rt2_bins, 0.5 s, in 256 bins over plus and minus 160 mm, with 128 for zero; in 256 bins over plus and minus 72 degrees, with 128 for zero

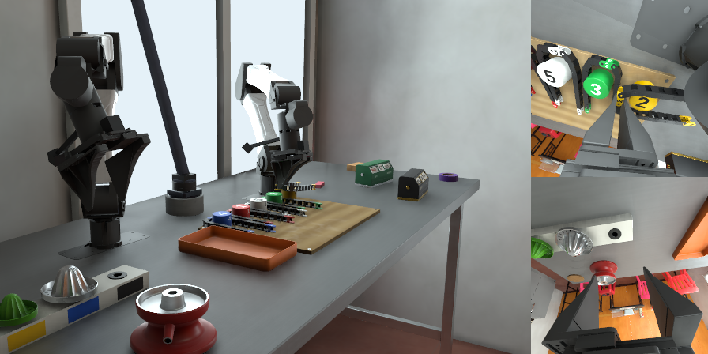R 262 -448 154, 48 7 -87, -16 99 -1, 75. L 157 216 48, 23 -13 -97, -8 99 -15, 9. Camera 1040 -1027 388, -59 78 -20, 80 60 1

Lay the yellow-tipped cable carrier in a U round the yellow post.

0 128 128 128 128 128 128 0 127 132 116 136 129 128 255
